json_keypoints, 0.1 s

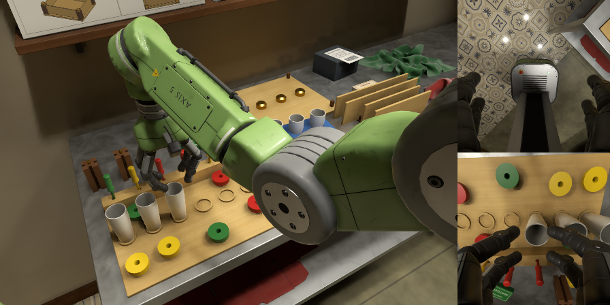R 480 -367 126, 0 -1 -100, 64 77 -1, 32, tips 19 -24 147, 18 24 147, -18 24 147, -18 -24 147. L 389 15 218, 0 0 -100, 0 -100 0, 126, tips 18 74 147, 18 -74 147, -18 -74 147, -18 74 147. Base. Camera 178 0 554, 34 -70 -63, -92 -39 -6
{"right": {"points": [480.6, -366.5, 246.3, 463.7, -387.2, 126.5, 497.2, -347.2, 126.2], "thumb": [19.0, -23.9, 146.6], "index": [18.4, 24.2, 146.8], "middle": [-18.4, 23.9, 146.6], "ring": [-18.4, -24.0, 146.6]}, "left": {"points": [388.9, 14.9, 338.2, 388.6, -57.9, 218.1, 388.7, 88.2, 218.3], "thumb": [18.4, 74.0, 146.6], "index": [18.4, -74.1, 146.5], "middle": [-18.4, -74.1, 146.5], "ring": [-18.4, 74.1, 146.5]}, "base": [0.0, 0.0, 0.000]}

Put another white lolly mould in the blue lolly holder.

{"right": {"points": [481.6, -363.0, 245.2, 465.2, -382.9, 125.1, 498.7, -342.9, 125.2], "thumb": [18.9, -23.8, 146.5], "index": [18.4, 23.8, 146.9], "middle": [-18.4, 24.0, 146.5], "ring": [-18.4, -24.4, 146.7]}, "left": {"points": [388.7, 14.9, 338.2, 388.5, -58.1, 218.2, 388.5, 88.0, 218.3]}, "base": [0.1, 0.0, 0.001]}
